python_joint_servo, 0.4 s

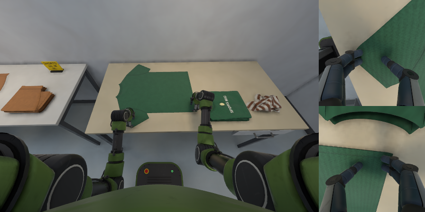R joints 9 12 92 15 -67 157, 600 -280 818, 0 0 -100, -98 -22 0, 42, tips 0 -30 146, 12 29 147, -12 29 146. L joints 1 -10 117 9 -67 167, 462 210 818, 0 0 -100, 98 -20 0, 42, tips 0 30 145, 12 -29 147, -12 -29 147. Torso joints 614. Base. Head 0 57. Camera 102 0 1606, 54 0 -84, 0 -100 0
right.servo_j([0.165, 0.209, 1.603, 0.269, -1.167, 2.733])
right.gripper.move(0.042)
right.move_thumb(0.000, -0.030, 0.146)
right.move_index(0.012, 0.029, 0.147)
right.move_middle(-0.012, 0.029, 0.146)
left.servo_j([0.012, -0.175, 2.036, 0.152, -1.174, 2.914])
left.gripper.move(0.042)
left.move_thumb(0.000, 0.030, 0.145)
left.move_index(0.012, -0.029, 0.147)
left.move_middle(-0.012, -0.029, 0.147)
torso.move(0.614)
base.move(0.000, 0.000, 0.000)
head.move(0.001, 1.002)

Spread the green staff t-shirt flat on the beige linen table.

right.servo_j([0.163, 0.213, 1.587, 0.270, -1.154, 2.732])
right.gripper.move(0.027)
right.move_thumb(0.000, -0.018, 0.143)
right.move_index(0.012, 0.020, 0.145)
right.move_middle(-0.012, 0.020, 0.144)
left.servo_j([0.012, -0.170, 2.022, 0.152, -1.168, 2.914])
left.gripper.move(0.025)
left.move_thumb(0.000, 0.016, 0.142)
left.move_index(0.012, -0.018, 0.144)
left.move_middle(-0.012, -0.018, 0.144)
head.move(-0.001, 1.003)
